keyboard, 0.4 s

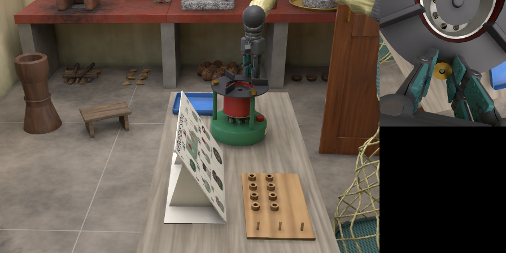R 239 704 1794, 0 100 0, -78 0 62, 26. Camera 943, -1 47 88, 100 2 0

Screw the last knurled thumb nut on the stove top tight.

> f1 e18 x26
